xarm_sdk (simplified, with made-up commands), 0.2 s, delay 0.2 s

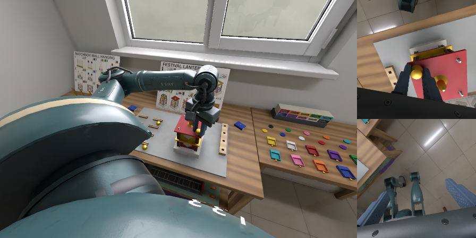R 361 -208 382, 0 0 -100, 0 -100 0, 110. L 364 260 170, 0 0 -100, -4 100 0, 23. Base. Head 48 42. Camera 85 62 530, 49 56 -67, 75 -66 0
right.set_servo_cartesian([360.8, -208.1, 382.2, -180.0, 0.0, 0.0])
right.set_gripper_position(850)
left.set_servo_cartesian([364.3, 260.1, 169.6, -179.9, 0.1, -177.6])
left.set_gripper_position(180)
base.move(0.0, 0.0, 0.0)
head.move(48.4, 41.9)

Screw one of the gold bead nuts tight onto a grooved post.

right.set_servo_cartesian([360.9, -208.0, 382.3, -180.0, 0.0, 0.0])
left.set_servo_cartesian([364.1, 260.3, 168.6, -179.7, 0.3, -176.7])
left.set_gripper_position(296)
